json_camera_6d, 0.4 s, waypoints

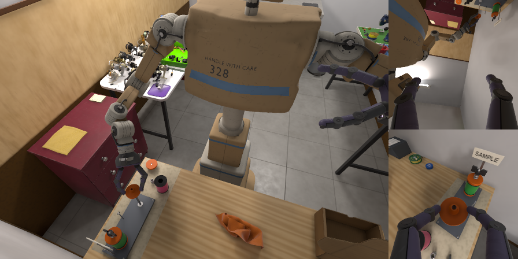R -239 233 772, 14 99 5, -98 15 -11, 51, tips 0 -33 146, 0 34 146. L 272 -74 409, -92 -9 38, -27 85 -46, 126, tips 0 75 146, 0 -74 147. Base. Camera 886, -2 -66 -75
{"right": {"position": [-0.239, 0.233, 0.772], "rotation": [0.112, 0.036, -0.993, -0.983, 0.148, -0.106], "gripper": 0.051, "thumb": [0.000, -0.033, 0.146], "index": [0.000, 0.034, 0.146]}, "left": {"position": [0.272, -0.074, 0.409], "rotation": [0.282, 0.522, 0.805, -0.267, 0.848, -0.457], "gripper": 0.126, "thumb": [0.000, 0.075, 0.146], "index": [0.000, -0.074, 0.147]}, "base": [0.000, 0.000, 0.000]}

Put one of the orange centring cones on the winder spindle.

{"right": {"position": [-0.238, 0.283, 0.828], "rotation": [0.111, 0.035, -0.993, -0.983, 0.147, -0.105], "gripper": 0.036, "thumb": [0.000, -0.005, 0.137], "index": [0.000, -0.008, 0.130]}, "left": {"position": [0.272, -0.074, 0.409], "rotation": [0.283, 0.523, 0.804, -0.267, 0.848, -0.457], "gripper": 0.126, "thumb": [0.000, 0.075, 0.146], "index": [0.000, -0.074, 0.147]}, "base": [0.000, 0.000, 0.000]}
